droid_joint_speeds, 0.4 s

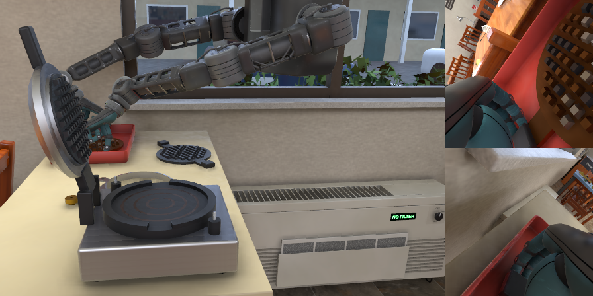R joints 80 30 -117 33 125 -101 -168, 552 -391 869, 2 6 -100, -97 25 0, 28, tips 15 25 124, 24 67 125, 6 67 125, -11 43 56. L joints 68 -20 -95 37 29 -69 52, 624 -136 872, 12 40 -91, -97 26 -1, 28, tips 14 -23 124, 24 -66 125, 5 -66 125, -10 -43 56. Torso joints 391. Base. Camera 953 1067 1261, -53 -80 -29, -84 55 2

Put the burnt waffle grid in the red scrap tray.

[0.00, 0.00, 0.00, 0.01, 0.00, 0.00, 0.01, 0.84, -0.007, -0.086, 0.031, 0.005, 0.046, 0.013, 0.002, 0.043, 0.016, 0.000, 0.000, 0.000, 0.00, 0.00, 0.00, 0.00, 0.00, 0.00, 0.00, 0.84, -0.011, 0.089, 0.033, 0.003, -0.046, 0.015, 0.001, -0.038, 0.014, 0.000, 0.000, 0.000, 0.000, 0.000, 0.000, 0.000]
